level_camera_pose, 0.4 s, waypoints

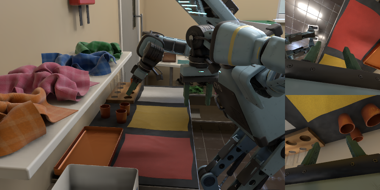R -55 391 1148, -49 86 13, -25 0 -97, 70. L 175 311 787, 0 100 -1, -100 0 -7, 59. Base. Camera 498, 0 34 94, 100 1 0
R486598537451586513475500403070 L544578447500600499400500493059 B500500500

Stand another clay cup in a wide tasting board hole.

R486599525451586512475500403070
